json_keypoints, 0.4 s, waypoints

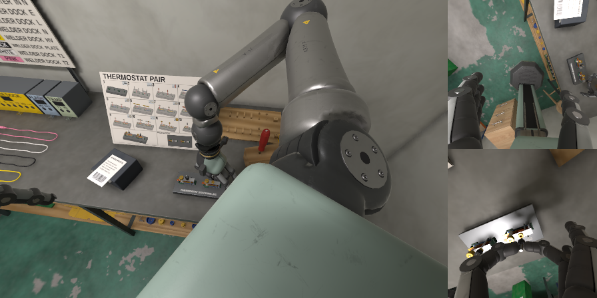R 316 -279 79, -4 1 -100, -98 -21 3, 7, tips 0 -14 129, 23 78 145, 0 10 130, -23 78 145. L 398 102 361, 0 0 -100, 0 -100 0, 126, tips 0 76 145, 23 -74 147, 0 -74 147, -23 -74 147. Base. Head -52 52. Camera 100 -60 637, 38 -48 -79, -79 -62 0
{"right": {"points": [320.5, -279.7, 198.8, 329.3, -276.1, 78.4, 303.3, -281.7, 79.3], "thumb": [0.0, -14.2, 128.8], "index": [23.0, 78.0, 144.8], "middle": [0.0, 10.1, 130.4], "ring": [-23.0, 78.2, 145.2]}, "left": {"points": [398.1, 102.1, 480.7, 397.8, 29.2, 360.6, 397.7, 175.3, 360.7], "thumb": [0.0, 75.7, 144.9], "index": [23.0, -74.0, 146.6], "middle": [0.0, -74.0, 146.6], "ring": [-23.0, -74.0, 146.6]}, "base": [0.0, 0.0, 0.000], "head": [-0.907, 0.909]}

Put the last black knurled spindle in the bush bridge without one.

{"right": {"points": [319.5, -280.9, 196.9, 326.6, -276.6, 76.8, 307.0, -280.9, 77.1], "thumb": [0.0, -10.9, 127.1], "index": [23.0, 77.9, 144.8], "middle": [0.0, 4.4, 127.3], "ring": [-23.0, 78.1, 145.2]}, "left": {"points": [398.0, 102.1, 480.6, 397.8, 29.1, 360.6, 397.8, 175.2, 360.6]}, "base": [-0.1, -0.1, 0.000]}
